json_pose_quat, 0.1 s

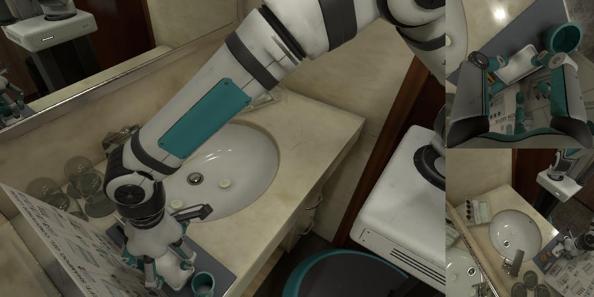R 435 448 867, 0 0 -100, -3 100 0, 72, tips 0 -44 147, 43 -14 147, 26 36 146, -26 36 147, -42 -14 147. Base. Camera 150 565 1416, 50 -54 -68, -76 -65 -4
{"arm": {"position": [0.435, 0.448, 0.867], "rotation": [0.002, 0.017, -1.000, 0.002], "gripper": 0.072, "thumb": [0.000, -0.044, 0.147], "index": [0.043, -0.014, 0.147], "middle": [0.026, 0.036, 0.146], "ring": [-0.026, 0.036, 0.147], "little": [-0.042, -0.014, 0.147]}, "base": [0.000, 0.000, 0.000]}

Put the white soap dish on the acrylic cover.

{"arm": {"position": [0.436, 0.448, 0.837], "gripper": 0.073}}
